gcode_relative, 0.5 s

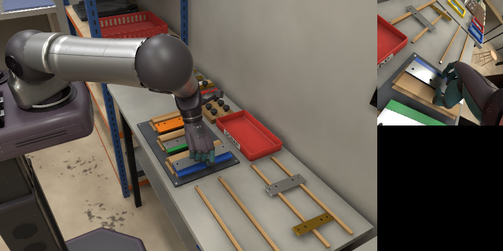R 434 -121 881, 0 19 -98, 1 -98 -19, 17, tips 17 24 106, 17 69 107, 7 44 65, -10 43 57, -22 41 52. Base. Camera 76 -731 1552, 36 71 -61, 89 -46 0

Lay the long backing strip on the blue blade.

G91 G1 X-0.9 Y0.5 Z-3.9 A-0.7 B0.2 C-1.0 S2.3
